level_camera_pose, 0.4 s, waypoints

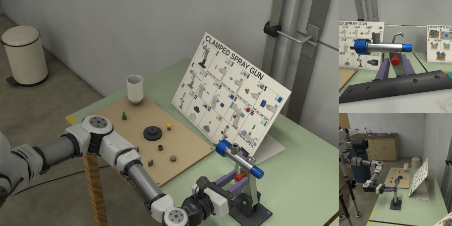R 181 886 760, 77 -1 64, 62 -26 -74, 33. Base. Camera 1030, 0 65 76, 100 1 0
R545722440577499564562474426033 B500500500

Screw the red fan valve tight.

R545722440577499564562475426000
